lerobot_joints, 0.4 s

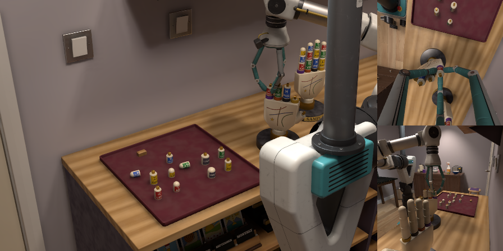R joints 108 66 -84 108 99 -104 62, 556 -385 193, 1 -1 -100, 94 -33 2, 15, tips 0 -14 198, 13 8 198, -11 7 198. Torso joints 263. Base. Camera -454 647 873, 71 -51 -49, -58 -81 -1
{"j1.pos": 108.5, "j2.pos": 66.3, "j3.pos": -84.0, "j4.pos": 108.5, "j5.pos": 98.7, "j6.pos": -104.4, "j7.pos": 62.5, "grip.pos": 8, "thumb_x.pos": 0.0, "thumb_y.pos": -13.8, "thumb_z.pos": 197.8, "index_x.pos": 12.7, "index_y.pos": 7.5, "index_z.pos": 198.4, "middle_x.pos": -10.7, "middle_y.pos": 6.9, "middle_z.pos": 198.3, "t1.pos": 263.4, "forward.pos": 0.0, "left.pos": 0.0, "turn_left.pos": 0.0}

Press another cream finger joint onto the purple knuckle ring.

{"j1.pos": 108.5, "j2.pos": 66.3, "j3.pos": -84.1, "j4.pos": 108.6, "j5.pos": 98.7, "j6.pos": -104.4, "j7.pos": 62.6, "grip.pos": 12, "thumb_x.pos": 0.0, "thumb_y.pos": -17.4, "thumb_z.pos": 197.8, "index_x.pos": 15.8, "index_y.pos": 9.3, "index_z.pos": 198.7, "middle_x.pos": -14.0, "middle_y.pos": 8.9, "middle_z.pos": 198.7, "t1.pos": 263.5, "forward.pos": 0.1, "left.pos": 0.0, "turn_left.pos": 0.0}
